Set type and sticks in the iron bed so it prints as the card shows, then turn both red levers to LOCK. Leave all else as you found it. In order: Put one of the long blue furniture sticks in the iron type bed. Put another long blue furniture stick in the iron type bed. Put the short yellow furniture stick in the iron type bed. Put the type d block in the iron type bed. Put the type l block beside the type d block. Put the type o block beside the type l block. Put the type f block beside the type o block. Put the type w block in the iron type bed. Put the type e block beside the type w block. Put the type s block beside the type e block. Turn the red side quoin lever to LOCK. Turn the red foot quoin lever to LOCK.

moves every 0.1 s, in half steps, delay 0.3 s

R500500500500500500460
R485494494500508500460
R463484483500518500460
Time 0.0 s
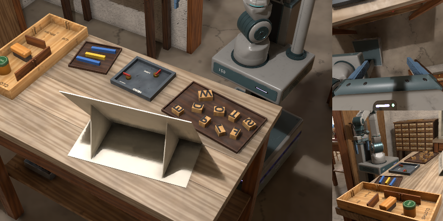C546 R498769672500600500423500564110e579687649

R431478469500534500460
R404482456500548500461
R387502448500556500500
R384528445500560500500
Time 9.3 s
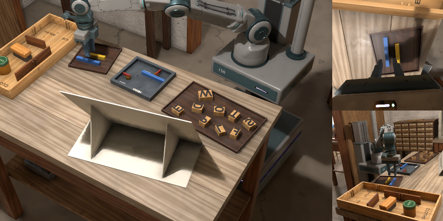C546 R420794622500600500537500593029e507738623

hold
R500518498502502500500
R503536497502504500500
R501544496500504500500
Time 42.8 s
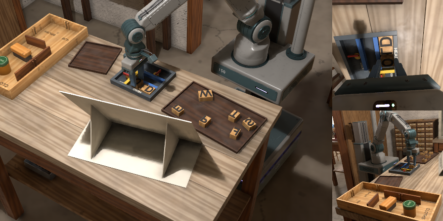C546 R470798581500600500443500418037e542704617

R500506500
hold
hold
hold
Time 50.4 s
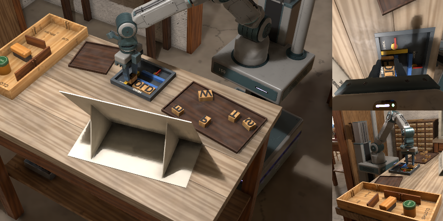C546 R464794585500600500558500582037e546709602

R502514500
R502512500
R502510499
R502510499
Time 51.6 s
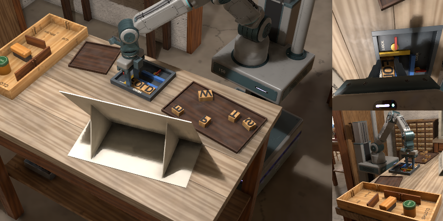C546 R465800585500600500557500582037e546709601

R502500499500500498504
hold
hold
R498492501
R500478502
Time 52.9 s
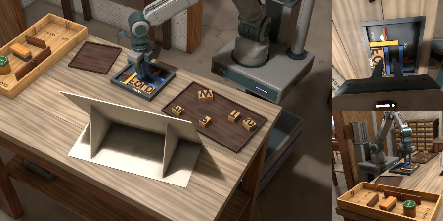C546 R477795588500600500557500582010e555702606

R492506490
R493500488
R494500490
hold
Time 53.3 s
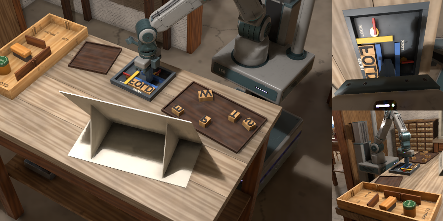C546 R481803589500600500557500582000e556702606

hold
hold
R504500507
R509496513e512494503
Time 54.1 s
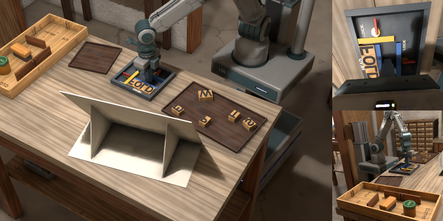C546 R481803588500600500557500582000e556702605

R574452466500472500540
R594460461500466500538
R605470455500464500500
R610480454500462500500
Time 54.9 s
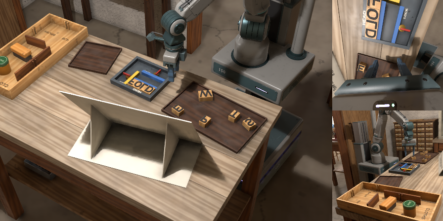C546 R507787577500600500527500596054e574692618

R580528466500470498500
R559526475500478500500
R532516487
R514506495500496500500
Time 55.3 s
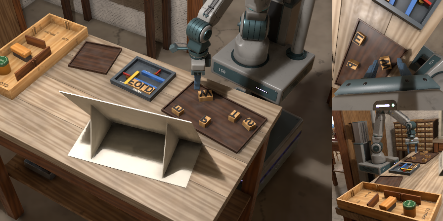C546 R528790568500600500501500600054e580689625

hold
hold
hold
R500520502
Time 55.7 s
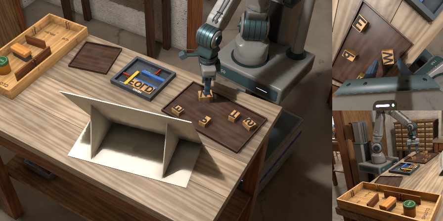C546 R534793566500600500494500600054e582689624

R500538502500498500500
R500544502
R498532500500498500500
R500518502
R500508500500500500460
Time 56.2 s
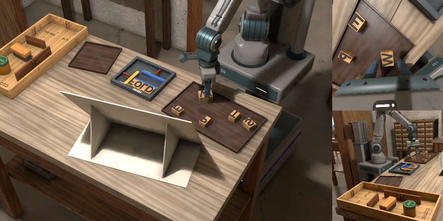C546 R534797566500600500493500600054e581689623

R500500500500500500460
R500498500500500500461
hold
R500496500
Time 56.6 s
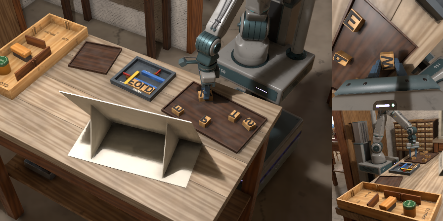C546 R534801566500600500493500600037e580690620

R500478500
R496454501
R475440510500510500500
R450440521500522500500
R416454533500536500500
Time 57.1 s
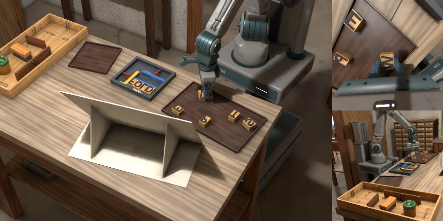C546 R534799566500600500493500600037e581690621

R393468542500544500500
R379488549500548500500
R377500549500548500500e462520452
R381514550500548500500
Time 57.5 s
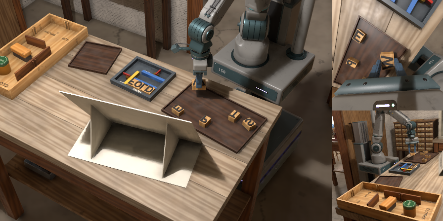C546 R525788570500600500506500600037e580689625

R386524545500546500500
R406532539500540502500
R431530529500530502500
R466522514500516502500
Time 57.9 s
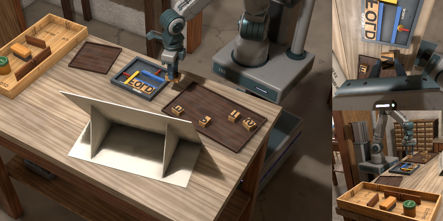C546 R501787579501600500538500592037e572693616

R486514505
hold
hold
hold
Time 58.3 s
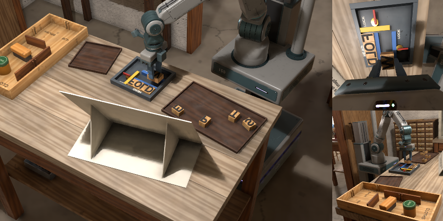C546 R486793586500600500558500582037e563698609

R500500500
R498504500
R498508501
R498512500
R500512500
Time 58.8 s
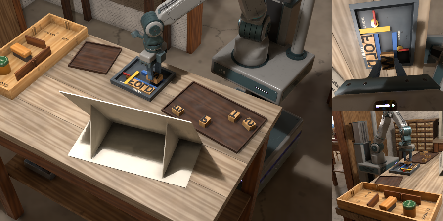C546 R486794586500600500558500582037e563698609

R500512500
R500510500
R502510499
R502512499
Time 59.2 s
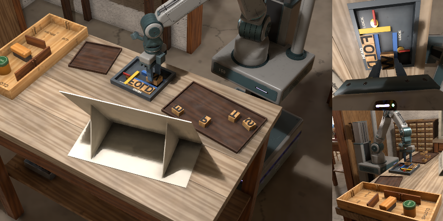C546 R486796586500600500558500582037e562699608

R504512499
R502512499
R502510499
R500510498
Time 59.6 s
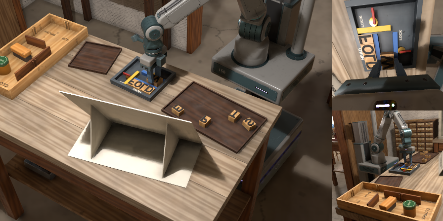C546 R486798585500600500558500582037e562699607

R502508499
hold
hold
R500500500
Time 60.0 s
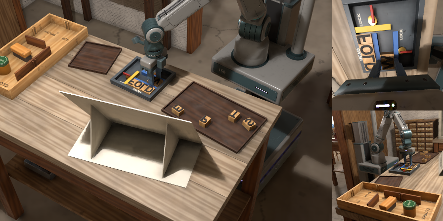C546 R487800585500600500557500582037e561700607

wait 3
R500500500500500500510
R500500500500500500504
hold
hold
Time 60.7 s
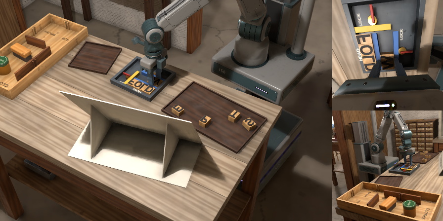C546 R487801585500600500558500582037e561700607

R500496500
R502482500
R505466495500494500500
R514456477500472500500
R526454453500448500513
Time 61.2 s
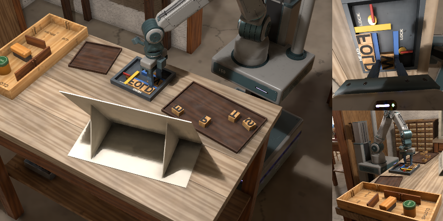C546 R487800585500600500557500582041e561700607

R540460429500428500500
R548470419500414500500
R550482411500408500500
R551492409500408500500
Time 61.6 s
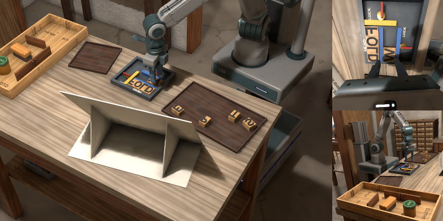C546 R489793581500600500542500591043e564697609

R551502409500408500500
R549512415500412500500
R542522430500424500500
R531524448500442500500
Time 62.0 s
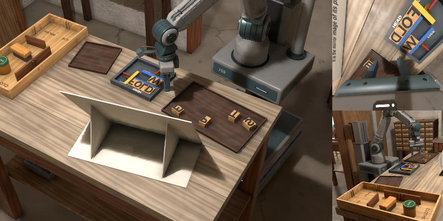C546 R499788564500600500483500598054e567697609

R515516471500466500500
hold
hold
hold
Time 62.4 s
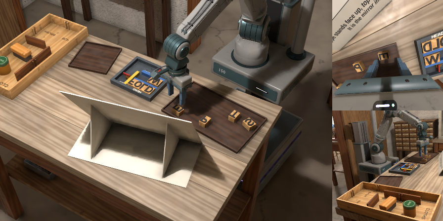C546 R507792549500600500435500576054e566699605

hold
R500520498
R499538496
R499544496
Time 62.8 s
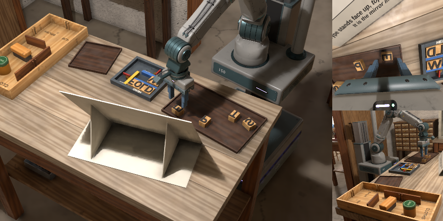C546 R508793548500600500431500572054e566700604

R499534498
R500518500
R500508500500500500460
R500500500500500500460
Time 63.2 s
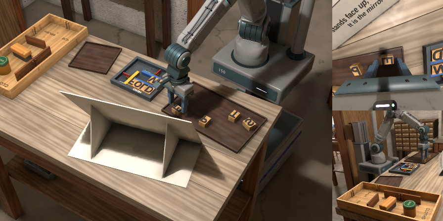C546 R508799547500600500431500572054e565701602

R500498500500500500461
hold
R500496500
R500478500
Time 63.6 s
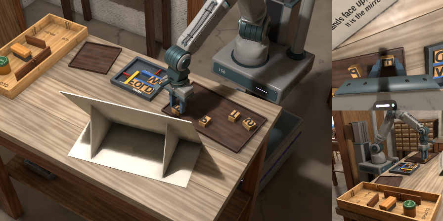C546 R508801547500600500431500572037e564702601

R497456503500504500500
R484440523500522500500
R468438548500544500500
R446452578500570500500
R433466597500586500500
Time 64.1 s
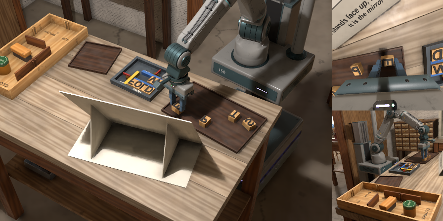C546 R507797547500600500431500573037e565701602

R426486610500596498500e491494519
R424500611500596500500
R426516610500596500500
R430526604500592500500
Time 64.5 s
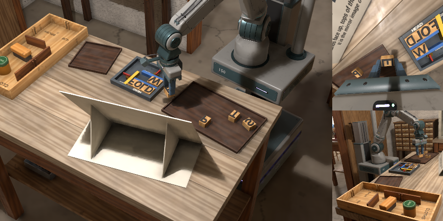C546 R498787561500600500468500595037e566697609

R442530587500578500500
R456530563502558500500
R476522533502534500500
R491514512
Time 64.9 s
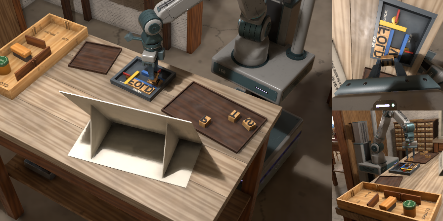C546 R484789583500600499533500594037e561698610

R500506500
hold
hold
R500500500
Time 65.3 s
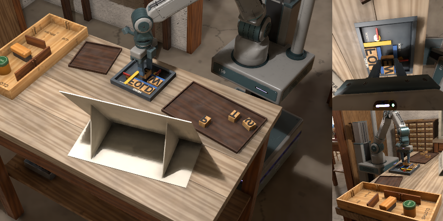C546 R478793591500600500558500581037e557700608

hold
R500502500
R500506502
R500512502500498500500
R500514502
R500512500
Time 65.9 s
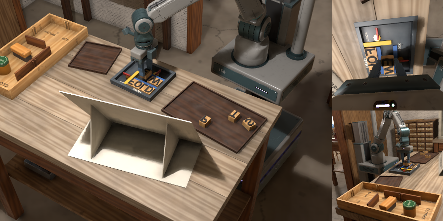C546 R478794591500600500558500582037e557700608

R500512500
R500512500
R502512499
R502510499
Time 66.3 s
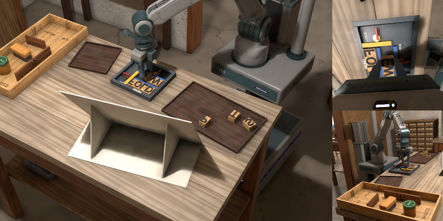C546 R478796591500600500557500582037e556701608

R503510497
R502512499
R502512499
R502510500
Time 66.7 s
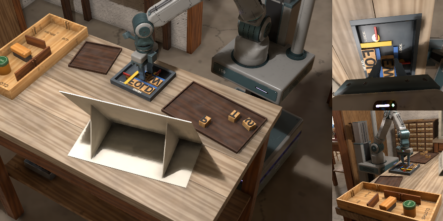C546 R478799591500600500557500582037e556701607

hold
hold
R500500500
hold
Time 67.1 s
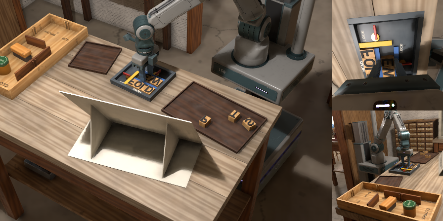C546 R479801591500600500557500582037e555702606

hold
hold
R500500500500500500510
R500500500500500500504
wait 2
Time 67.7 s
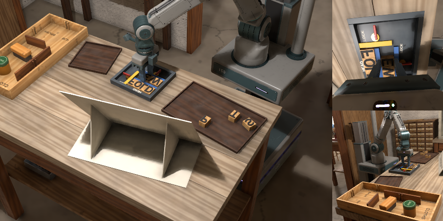C546 R479801591500600500557500582038e555702606

hold
hold
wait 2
R500496500
R500484500
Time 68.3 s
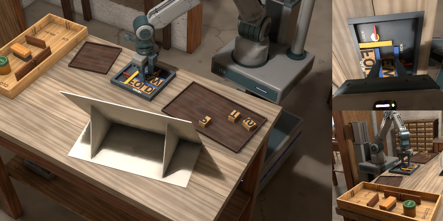C546 R479801591500600500557500582041e555702606

R510470494500498500500
R534460477500488500500
R564458456500476500513
R591460438500466500500
R606466429500460500500
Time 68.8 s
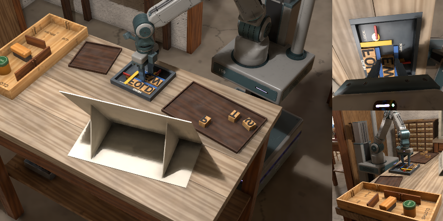C546 R479798590500600500557500582041e557701607

R613474424500458500500
R613480422500458500500
R613486422500458500500
R613490422500458498500
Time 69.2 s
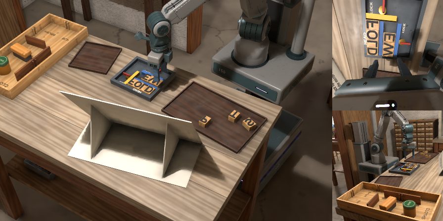C546 R495790579500600500539500592054e568695613

R613492422500458498500
R613494422500458498500
R615498423500458500500
R615502423498458500500
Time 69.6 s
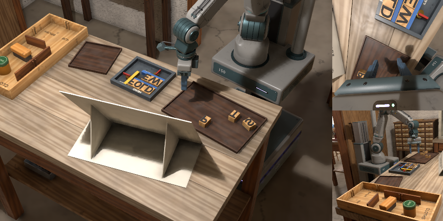C546 R517787564499600500510500599054e577692618

R613508422498458500500
R613514422500458498500
R611522424500458498500
R604528428500460500500e528518453
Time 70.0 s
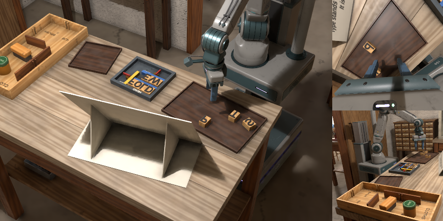C546 R540786548499600500481500598054e582691617

R584526442498468500500e526518459
R561520459500476500500
R531510481
R510502494
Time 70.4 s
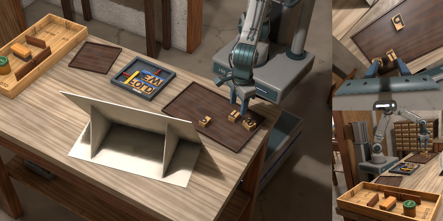C546 R562790533500600500454500589054e587694609

hold
hold
hold
hold
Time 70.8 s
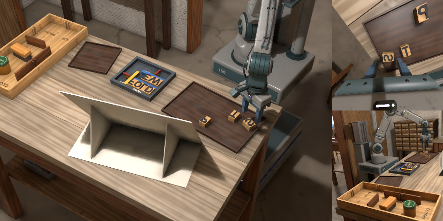C546 R570793528499600501445499583054e590696604

R498520501
R497538503500504500500
R500546502
R500534502
R500518502
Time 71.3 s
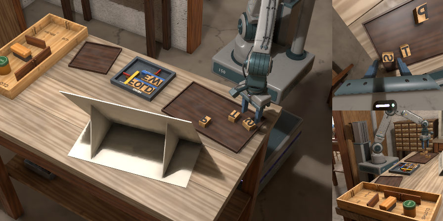C546 R570794528500600500445500583054e590696604

R498506500498500500460
R500500500498500500460
R500500500500500500460
R500500500500500500490
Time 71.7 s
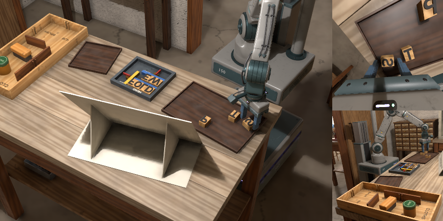C546 R570801528500600500446499584054e590698601

R500496500500500500490
R500476502500500500490
R495456503
R475446517500508500500
